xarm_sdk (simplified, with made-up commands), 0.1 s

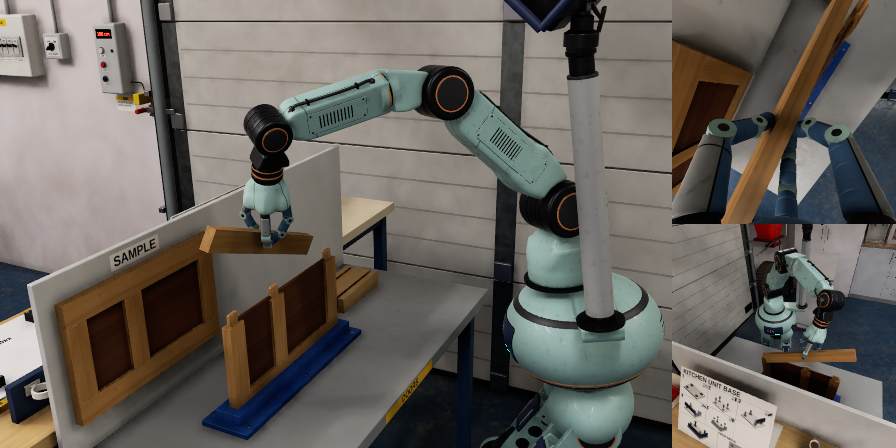R 553 225 327, 16 -28 -95, -92 30 -25, 12, tips 0 -19 146, 5 10 142, -5 10 142. Base. Camera 135 1544 839, 19 -92 -33, -98 -19 -4
arm.set_servo_cartesian([553.2, 224.7, 326.6, -165.3, -12.1, -111.1])
arm.set_gripper_position(72)
arm.move_thumb(0.0, -19.4, 145.8)
arm.move_index(5.5, 10.2, 141.6)
arm.move_middle(-5.0, 10.0, 141.7)
base.move(0.0, 0.0, 0.0)

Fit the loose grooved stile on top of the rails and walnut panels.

arm.set_servo_cartesian([546.0, 219.3, 314.7, -169.6, -20.6, -110.1])
arm.set_gripper_position(158)
arm.move_thumb(0.0, 14.6, 123.8)
arm.move_index(-20.5, -12.0, 114.6)
arm.move_middle(21.9, -13.0, 113.2)
base.move(-0.2, 0.1, 0.0)
